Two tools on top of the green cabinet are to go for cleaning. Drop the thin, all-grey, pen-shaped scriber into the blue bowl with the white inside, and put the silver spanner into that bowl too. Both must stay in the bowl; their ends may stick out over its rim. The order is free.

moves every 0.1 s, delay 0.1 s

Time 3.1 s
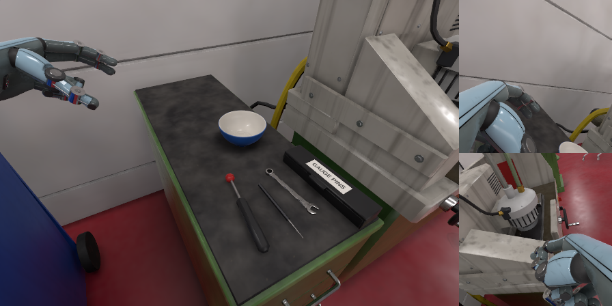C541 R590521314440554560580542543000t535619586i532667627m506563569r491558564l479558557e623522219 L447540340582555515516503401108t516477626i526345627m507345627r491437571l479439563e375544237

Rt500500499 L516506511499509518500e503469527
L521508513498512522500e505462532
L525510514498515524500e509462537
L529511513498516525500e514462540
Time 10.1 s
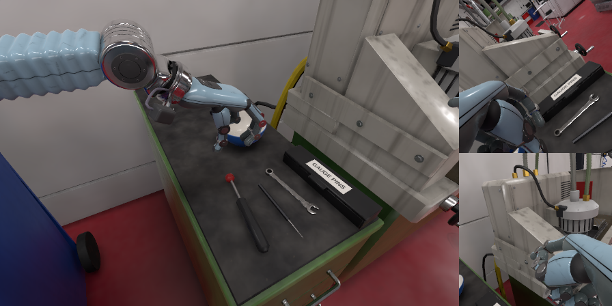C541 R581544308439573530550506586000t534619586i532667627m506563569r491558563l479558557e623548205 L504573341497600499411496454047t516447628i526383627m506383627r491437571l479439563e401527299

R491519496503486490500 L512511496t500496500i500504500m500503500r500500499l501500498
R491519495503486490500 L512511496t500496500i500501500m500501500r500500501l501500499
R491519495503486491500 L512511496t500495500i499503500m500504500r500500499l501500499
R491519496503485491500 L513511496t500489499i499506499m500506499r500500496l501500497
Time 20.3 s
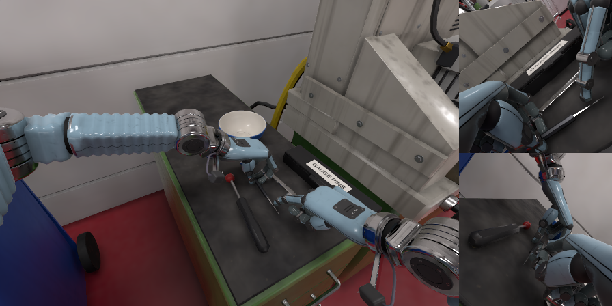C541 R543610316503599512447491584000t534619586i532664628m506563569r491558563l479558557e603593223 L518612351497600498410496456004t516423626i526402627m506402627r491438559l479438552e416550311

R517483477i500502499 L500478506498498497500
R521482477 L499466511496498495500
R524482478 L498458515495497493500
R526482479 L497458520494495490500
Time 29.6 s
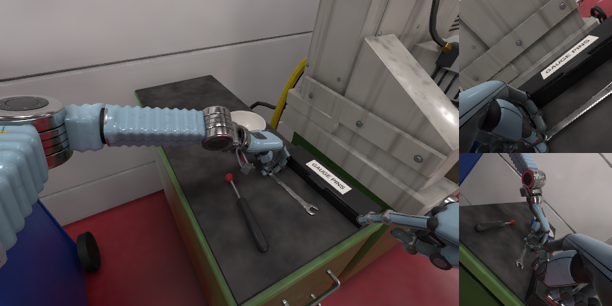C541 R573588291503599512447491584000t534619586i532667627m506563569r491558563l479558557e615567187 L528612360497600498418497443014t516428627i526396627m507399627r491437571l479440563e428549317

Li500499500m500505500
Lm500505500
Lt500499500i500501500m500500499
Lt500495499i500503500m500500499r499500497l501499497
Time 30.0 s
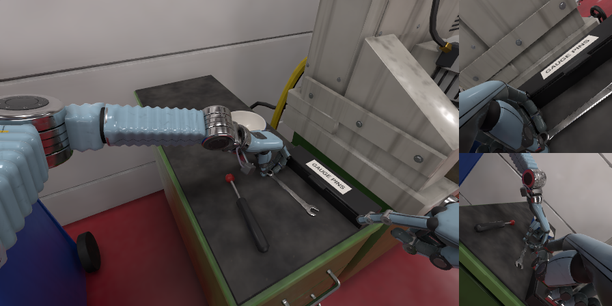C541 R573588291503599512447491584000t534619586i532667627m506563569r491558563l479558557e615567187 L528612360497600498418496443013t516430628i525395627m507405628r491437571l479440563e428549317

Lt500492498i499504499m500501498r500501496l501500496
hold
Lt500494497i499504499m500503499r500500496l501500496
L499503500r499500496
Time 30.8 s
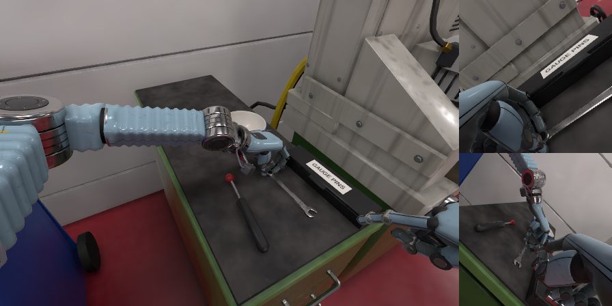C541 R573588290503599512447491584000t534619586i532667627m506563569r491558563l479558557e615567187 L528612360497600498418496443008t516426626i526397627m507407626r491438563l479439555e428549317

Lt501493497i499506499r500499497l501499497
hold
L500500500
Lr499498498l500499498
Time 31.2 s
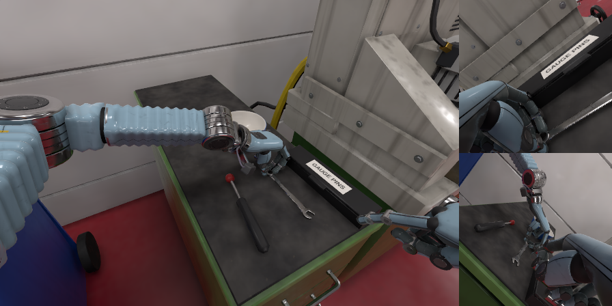C541 R573588290503599512447491584000t534619586i532667627m506563569r491558563l479558557e615567187 L528612360497600498418496443008t516426626i526397628m507407627r491438559l479438552e428549317

hold
hold
Lt501494499
Lt501497499i499503499m500501499r501500500l499500500
Lt500500499i500499500m500499500
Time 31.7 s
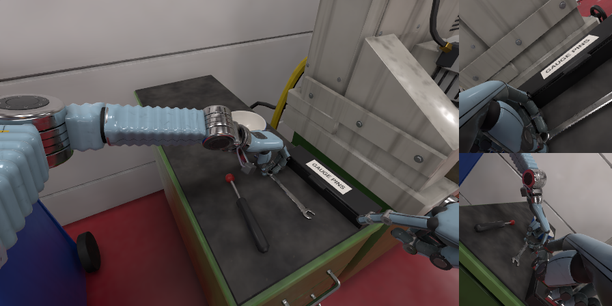C541 R573588290503599512447491584000t534619586i532667627m506563569r491558563l479558557e615567187 L528612360497600498418496443008t516427626i526397628m507407627r490436558l478437551e428549317

Lt500502499i500497500m500497500
Lt500503501i500495500m500495500
Lt500508501i500489500m500486500r500501502l500500502
Lt500512501i500487500m500481500r500501509l502503505
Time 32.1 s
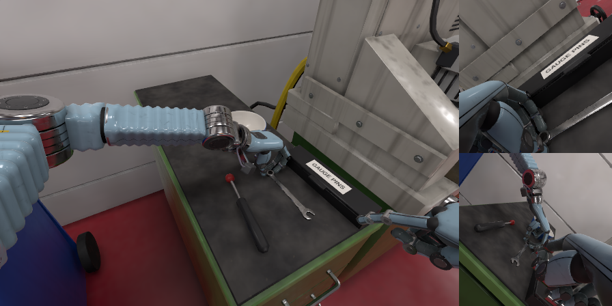C541 R573588290503599512447491584000t534619586i532667627m506563569r491558563l479558557e615567187 L528612360497600498418496443015t516430626i526394627m507403627r491436558l477437551e428549317

Lt500506500i500488499m500485500r499500507l503503507
Lt500503501i499492500r499500505l502500505
Lt500496501r499500503l501500503
Ll501500502
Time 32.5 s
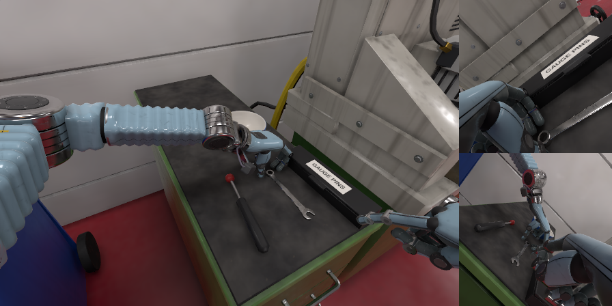C541 R573588290503599512447491584000t534619586i532667627m506563569r491558563l479558557e615567187 L528612360497600498418496443040t516439630i525381627m507386627r491437565l479439558e428549317

Lt501496497i500500501m500500501r500500503l501500502
Lt500499498i500501500r500500503l501500502
L499501500i500502501l501500502
L498502499i500503500r500500503l501500502
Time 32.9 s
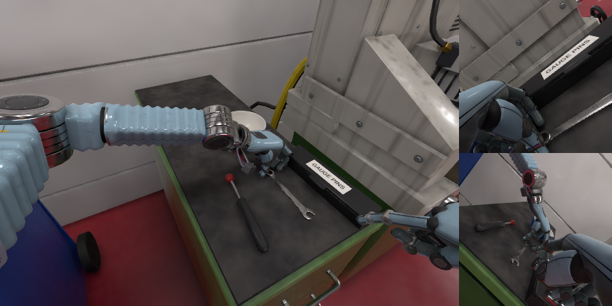C541 R573588290503599512447491584000t534619586i532667627m506563569r491558563l479558557e615567187 L528612360497600498418496443036t516435627i525380627m507386628r491437569l479440560e428549317

L499502497500502500500i501504501l501500502
L500502495500504500500i501504500
L501503495500504500500i501503500
L501506497i500503500
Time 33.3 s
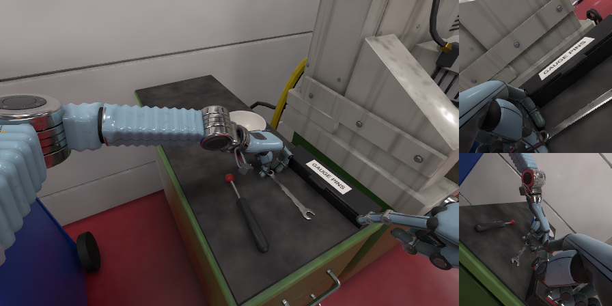C541 R573588291503599512447491584000t534619586i532667627m506563569r491558563l479558557e615567187 L528612359497600499416497446033t516435627i526384627m507386628r491437571l480440563e427548317

L500507498
Lt500499500i500503501m500501500
Lt500495502i500505501m500505500
Lt500495501
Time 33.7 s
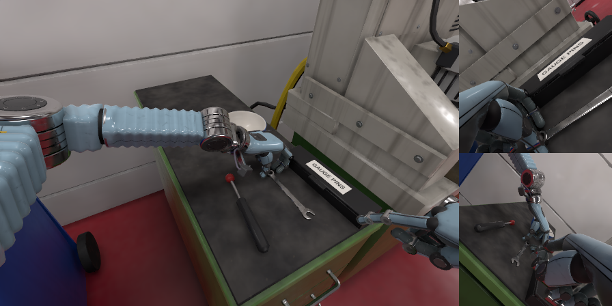C541 R573588291503599512447491584000t534619586i532667627m506563569r491558563l479558557e615567187 L529612359498600499415498447032t516434627i526386627m507387627r491437571l480440563e427549317

Lt500494499i500505501m500505500
Lt500495498i500505501m500505500
Li500505501m500505500
Li499505501m500505500
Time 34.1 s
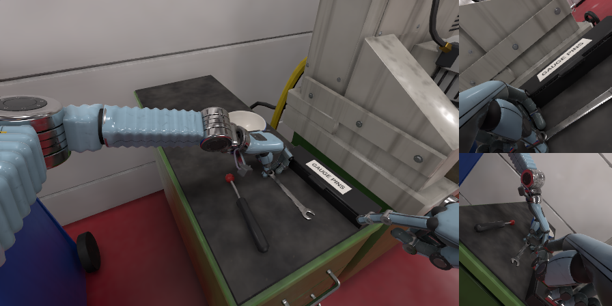C541 R573588291503599512447491584000t534619586i532667627m506563569r491558563l479558557e615567187 L529612359498600499415498447019t516427626i526389627m507394627r491437571l480440563e427549317

Li499505501m500505500
Lt500501501i499505501m499500500
Lt500505502m500499500
L498506499i500505501
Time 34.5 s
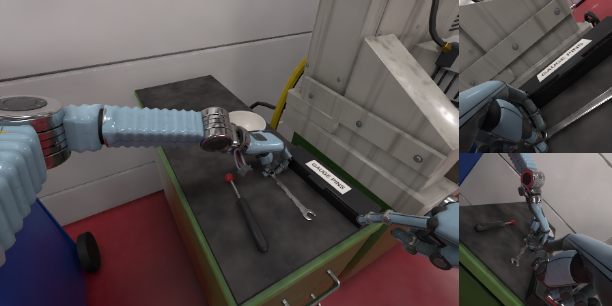C541 R573588291503599512447491584000t534619586i532667627m506563569r491558563l479558557e615567187 L529612359498600499415498447015t516426627i526392627m507397627r491437571l480440563e427549317

Lt500502500i500504500m500506499
Lt500494497i500505499m500508499r500500497l500499497
Lt500491496i499505499m500509499r500501496l501500496
Lm500505499
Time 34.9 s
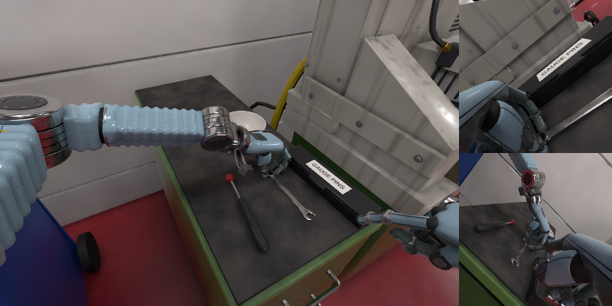C541 R573588291503599512447491584000t534619586i532667627m506563569r491558563l479558557e615567187 L529612359497600499415497447012t516427627i526396627m507402627r491437570l479439561e428549317

Lt501492497i499506499m500504499r500500496l501500496
Lr500500496
Ll501500497
Lr499500496l500500497
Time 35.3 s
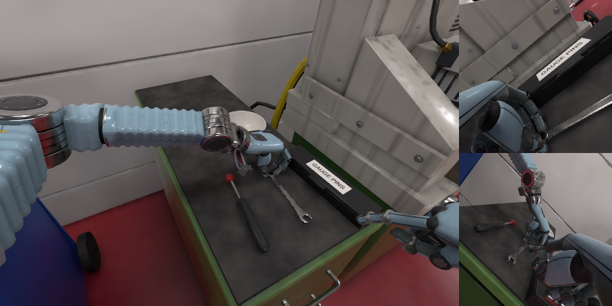C541 R573588291503599512447491584000t534619586i532667627m506563569r491558563l479558557e615567187 L529612359498600499415497447010t516426626i526396627m507403627r491438565l480439557e428549317

hold
L499505499500500501500i499505500r499500496l500500497
L499504498501500502500r500499497l500499497
L499502497502500502500
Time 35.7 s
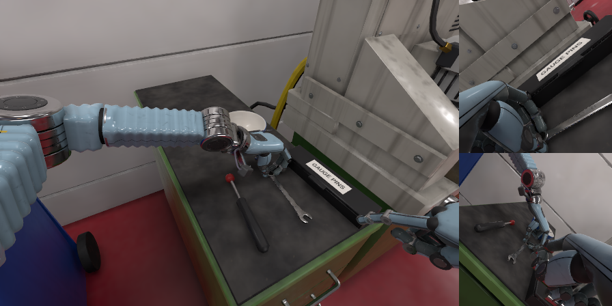C541 R573588291503599512447491584000t534619586i532667627m506563569r491558563l479558557e615567187 L529612359497600499415497447010t516426626i526396627m507403627r490438561l479439553e428549317

L499499496503500503500
L499496494504500504500m499505498r499498498l500499499
L500491493506500504500
L500485492509501505500
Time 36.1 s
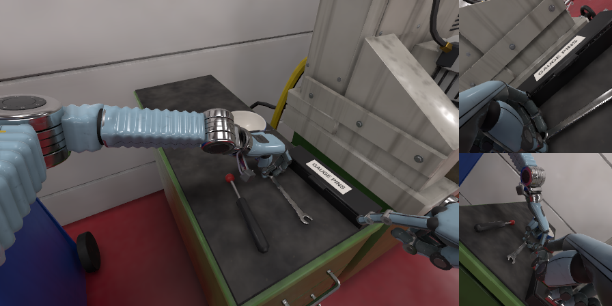C541 R573588290503599512447491584000t534619586i532667627m506563569r491558563l479558557e615566187 L528611357492600505416496446009t516425626i526396627m507404627r490437559l478438551e427549317

L500482490510501507500
L501481491511500508500
L502481494513500508500
L503480496514500509500
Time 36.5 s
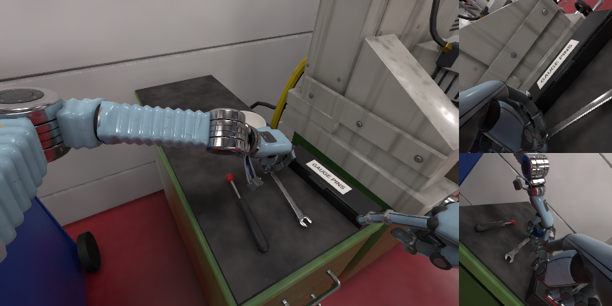C541 R573588290503599512447491584000t534619586i532667627m506563569r491558563l479558557e615566187 L528603354483596521416497446009t517425626i526396628m506405626r490436558l478437551e428546317

L503480496514500510500
L502480496515501510500
L502480496515501510500e517488506
L502482497515500510500e519488506
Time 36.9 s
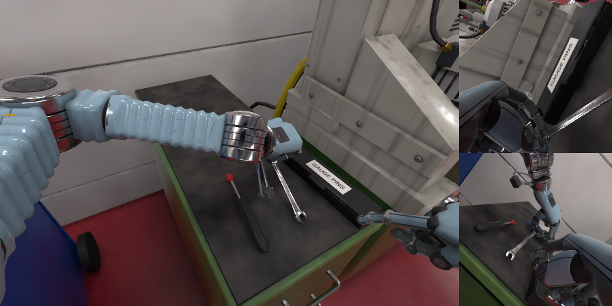C541 R573588290503599512447491584000t534619586i532667627m506563569r491558563l479558557e615566187 L528594353470586542416497446009t517425626i526396628m506405626r490436558l478437551e434543320

L503483498515500510500
L503484499515500510500
L503486500515500510500
L503488501516500510500
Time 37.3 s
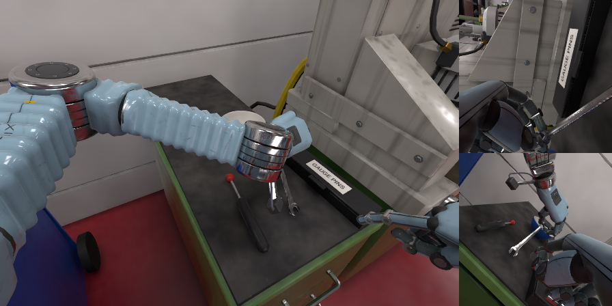C541 R573588290503599512447491584000t534619586i532667627m506563569r491558563l479558557e615566187 L529585354459568560416498445009t517425626i526396628m506405626r490436558l478437551e442539322

L503489501516500510500
L503491501515500510500t500494498i499507498m500502499r500499499
L502493502515500510500
L502494502515500510500
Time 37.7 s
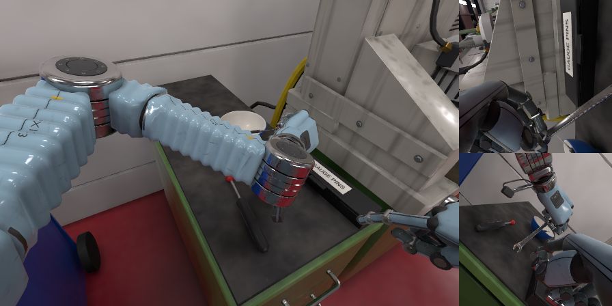C541 R573588290503599512447491584000t534619586i532667627m506563569r491558563l479558557e615566187 L529580355450545574417498445008t516425626i526396627m506405626r490436558l478437551e450538323

L502496502515500510500e518496501
L501492502511500508500
L499485504
L495476507501500501500
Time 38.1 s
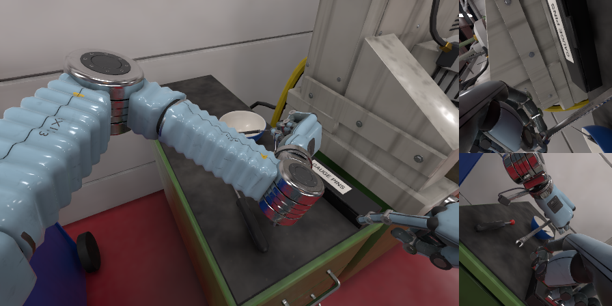C541 R573588290503599512447491584000t534619586i532667627m506563569r491558563l479558557e615566187 L530576356446524581417498445008t516425626i526397627m507405626r490435557l478437551e457536323

L493468509500501500500t501496499i499505499m500501500
L492465513
L488466518500502500500e476476495
L485472524500502499500t501494498m500502499e470479494
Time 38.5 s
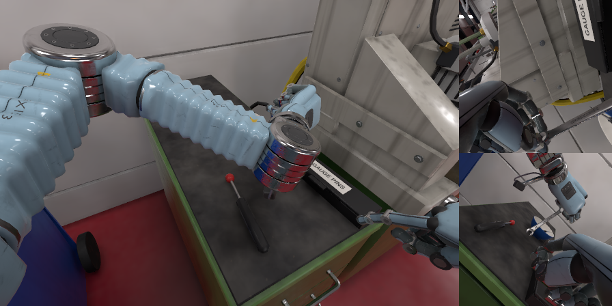C541 R573588290503599512447491584000t534619586i532667627m506563569r491558563l479558557e615567187 L527562362447524581416498446009t516426626i526397627m507405626r490435557l478437551e451529323

L482478528500502499500t501493498i498506499e470486493
L480485531500503500500e469489491
L479489533500503500500i499507498m500503499e470494491
L478493533500503500500e472497491
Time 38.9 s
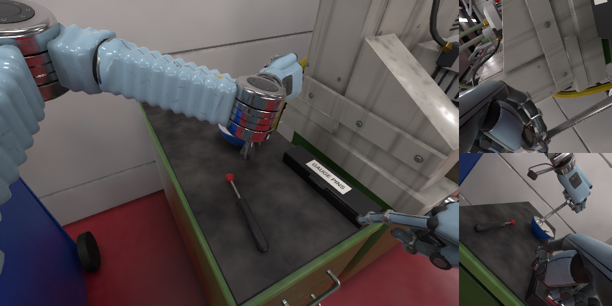C541 R573589291503599512447491584000t534619586i532667627m506563569r491558563l479558557e615567187 L519554375450524583414498449009t517425626i525396627m507405626r490435557l478437551e438522320

L478500534500503500500e476501492
L478501535500503500500
L478503534500503500500
L482502528500503499500
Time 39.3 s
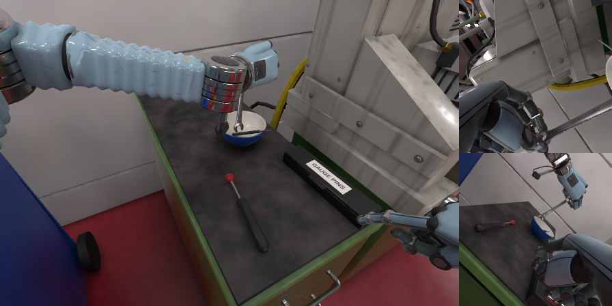C541 R573589291503599512447491584000t534619586i532667627m506563569r491558563l479558557e615567187 L510553390453524585412498452008t517426626i526397627m507405626r490435557l478437551e428521316

L487502520
L493501511500501500500
L497501504
hold
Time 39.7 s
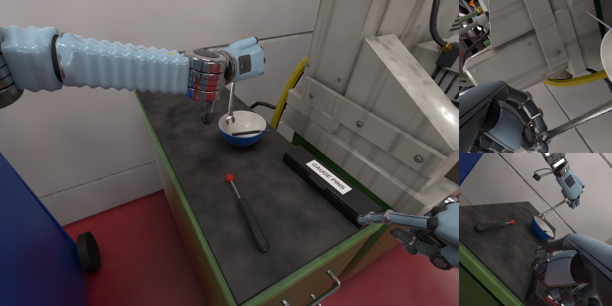C541 R573589290503599512447491584000t534619586i532667627m506563569r491558563l479558557e615567187 L505554398456525586411498455008t517426626i526397627m507406626r490435557l478437551e424522315

hold
L500501499
L500504499501499497500
L500509499502498494500
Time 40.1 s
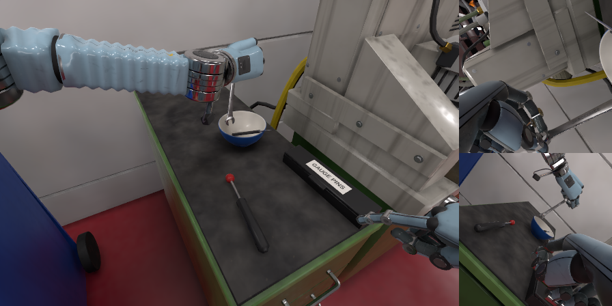C541 R573589291503599512447491584000t534619586i532667627m506563569r491558563l479558557e615567187 L505554398456525586411499454008t517426626i526397627m507406626r490435557l478437551e424523315

L500515499502497491500
L500520500501496489500
L499523502499496491500e505517504
L497524505496497494500
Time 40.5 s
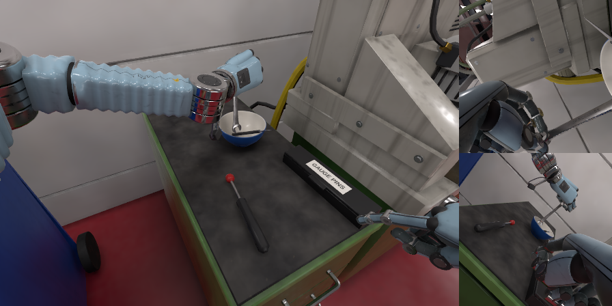C541 R573589291503599512447491584000t534619586i532667627m506563569r491558563l479558557e615566187 L505562398455530584414512450008t517426626i526397627m507406626r490435557l478437551e424530316

L495521508492497495500
L491519512489497495500
L490514515488497494500
L489510517487497493500
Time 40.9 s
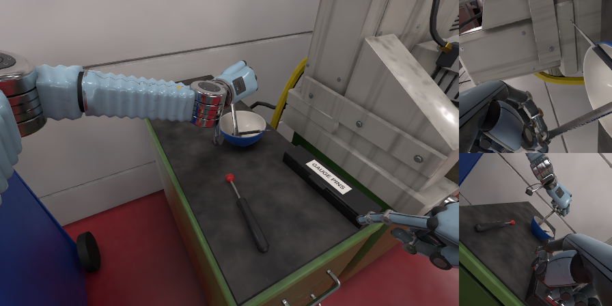C541 R573588291503599512447491584000t534619586i532667627m506563569r491558563l479558557e615566187 L502572402454544577418511444008t517426626i526397627m507406626r490435557l478437551e425534317

L489508517487497492500
L488509516487498492500
L488510515487498492500
L488510515487498492500
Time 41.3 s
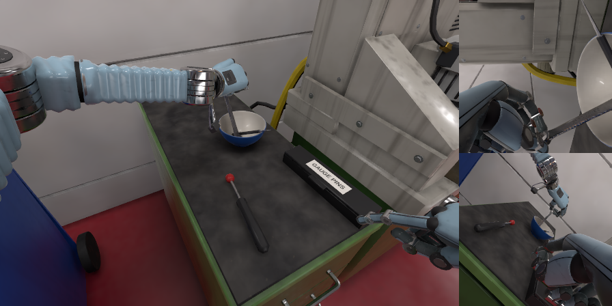C541 R573588290503599512447491584000t534619586i532667627m506563569r491558563l479558557e615567187 L498577409457563564421509439008t517426626i526397627m507406625r490435557l478437551e426532317

L489511515487499492500
L490513514487500492500
L490514513487500491500e510493504
L491514512488500492500e512493504
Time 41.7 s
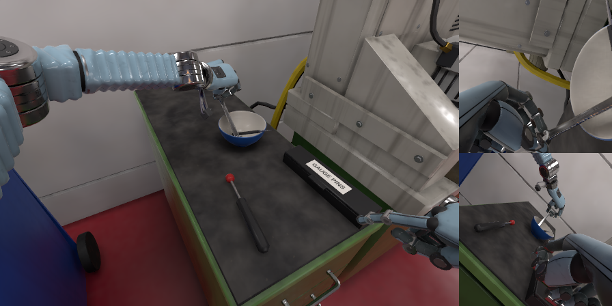C541 R573588290503599512447491584000t534619586i532667627m506563569r491558563l479558557e615567187 L493584415465580549423506436008t517426626i526397627m507406625r490435557l478437551e428530317

L494510510491500494500e512495504
L496506506494499495500t500495498i499506499m500501500e508499503
L497503503t500498499i499502499e504501502
Lt500501500i500499500m500499500e501500500
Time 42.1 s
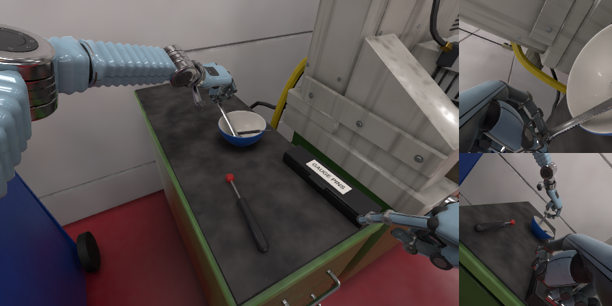C541 R573588290503599512447491584000t534619586i532667627m506563569r491558563l479558557e615567186 L491588418472588538424504435008t517426626i526397627m507406626r490435557l478437551e432528319

Lt500504500i500496500m500497500
Lt500504502i500495500m500495500
L500500499t500512501i501484500m500478501r500501506l501502504
Li500489500m500480501r500501505l501501504
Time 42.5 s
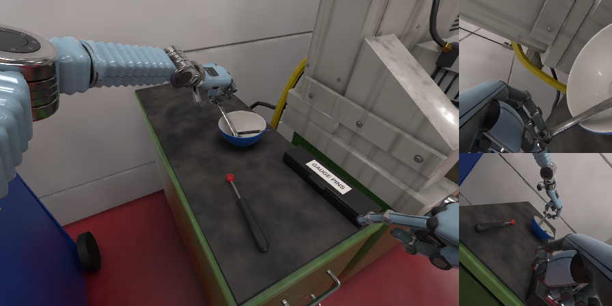C541 R573589291503599512447491584000t534619586i532667627m506563569r491558563l479558557e615567187 L491588418472588538424505435017t517431628i526392627m507402626r490435557l478437551e433528319

Lt499509500r500501510l501500505
Lt499503500i499500500r500500505l501500503
Lt499501500r500499505l502502505
L500499500t500498499r500500503l501502505
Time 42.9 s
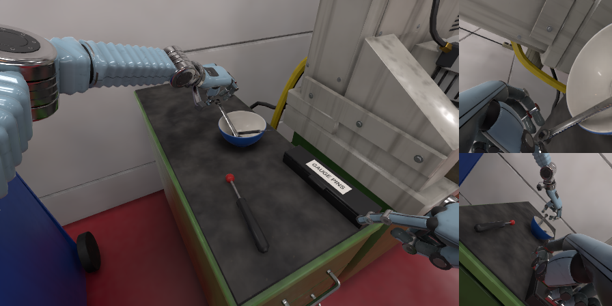C541 R573589291503599512447491584000t534619586i532667627m506563569r491558563l479558557e615567187 L491589418472588538424504435043t516442630i526382627m507383627r491437567l479439557e433528319

Lt500497498r500500503l501501504
Lr500500503
Lt500499499l501499502
hold
hold
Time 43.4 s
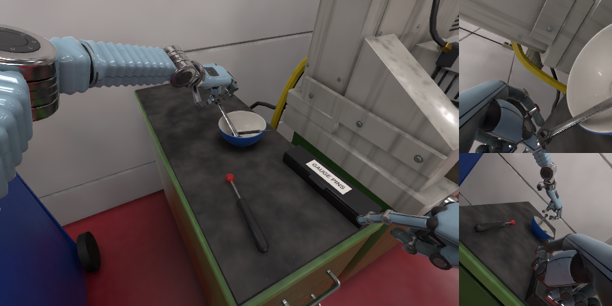C541 R573589291503599512447491584000t534619586i532667627m506563569r491558563l479558557e615567187 L491588418472588538424504435040t516439627i526383627m507383627r491437571l480440562e433528319

hold
L501489498
L502477494t500506500i500494500m500494500
L502467485503500499500t500513501i500488501m500487501
L499464475506500499500i500489500
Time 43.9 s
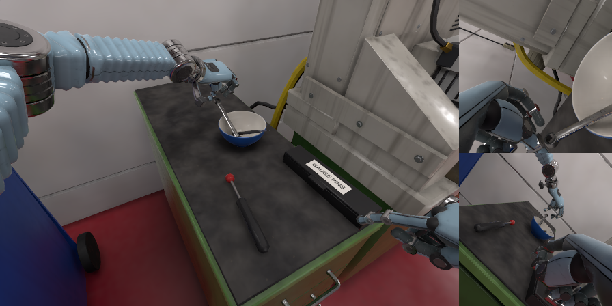C541 R573589290503599512447491584000t534619586i532667627m506563569r491558563l479558557e615567186 L492584417472588538424505435041t516439627i526382627m507382627r491436571l480440563e432526318

L495469464509500498500t500508500m500493500
L492478456512500497500
L490483452514500497500
L490485452515500497500
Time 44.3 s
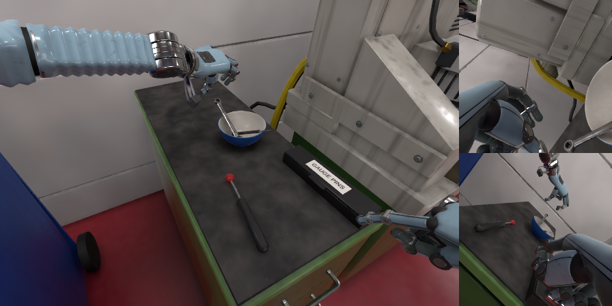C541 R573589291503599512447491584000t534619586i532667627m506563569r491558563l479558557e615567187 L490570403475583550425516436064t516451628i526371627m507371627r491436571l480440563e416522310

L493488462512501498500
L495493474508501498500
L497497487504500499500
hold
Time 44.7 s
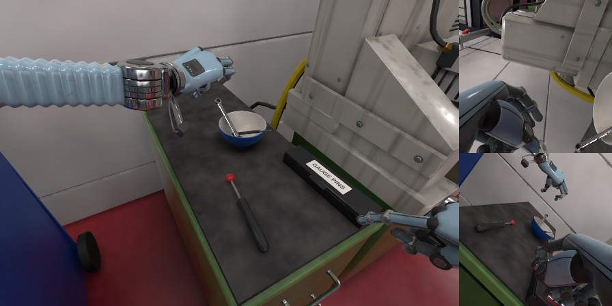C541 R573589291503599512447491584000t534619586i532667627m506563569r491558563l479558557e615567187 L487564388478573565425531441063t516450628i526371627m507371627r491436571l480440563e403525301

hold
L500501500
hold
hold
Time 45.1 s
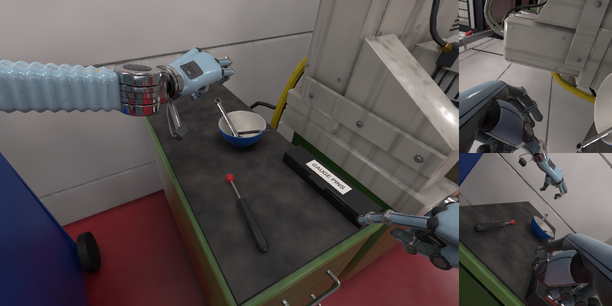C541 R573589290503599512447491584000t534619586i532667627m506563569r491558563l479558557e615567187 L487564387478572566426531441063t516450628i526371627m507371627r491436571l480440563e402526300

hold
hold
hold
hold
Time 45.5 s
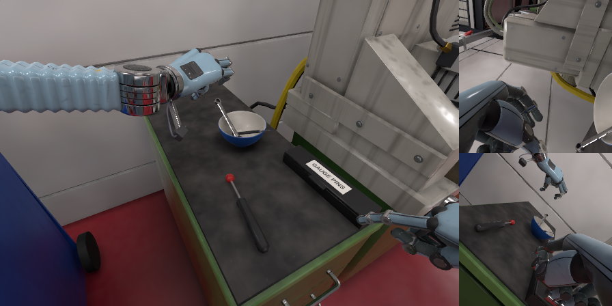C541 R573589290503599512447491584000t534619586i532667627m506563569r491558563l479558557e615567187 L487564387478572566426531441063t516450628i526371627m507371627r491436571l480440563e402526300

hold
hold
hold
hold
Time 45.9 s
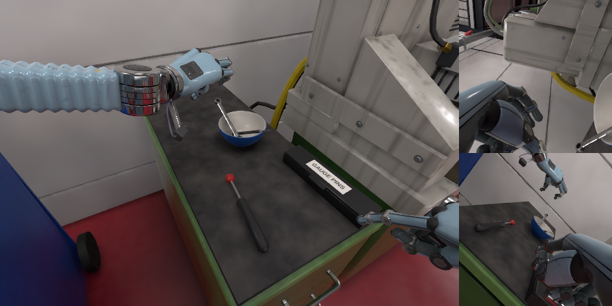C541 R573589290503599512447491584000t534619586i532667627m506563569r491558563l479558557e615567187 L487564387478572566426531441063t516450628i526371627m507371627r491436571l480440563e402526300

done
